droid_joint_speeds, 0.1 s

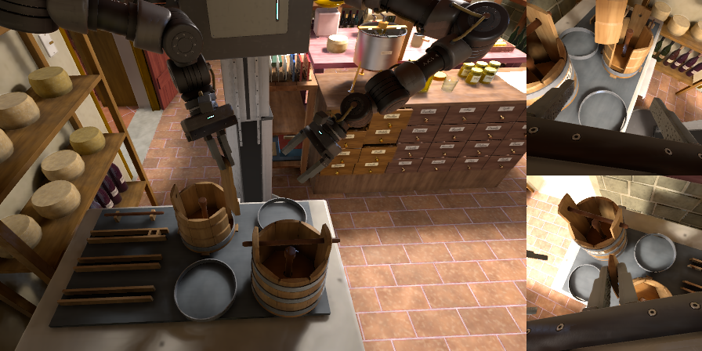R joints 103 22 -116 133 -61 -40 -10, 479 -107 341, 51 25 -82, 44 -90 0, 12. L joints 78 43 -117 121 -13 -10 -115, 416 74 255, 11 -76 -64, -99 -14 0, 110. Torso joints 937. Base. Camera 973 -92 774, -71 10 -70, 16 99 -1

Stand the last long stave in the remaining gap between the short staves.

[0.06, -1.04, -0.40, -0.15, -0.51, -0.05, 1.95, 1.00, 0.00, -0.01, 0.00, 0.00, 0.00, -0.01, 0.01, 0.00, 0.001, 0.000, 0.000, 0.00]
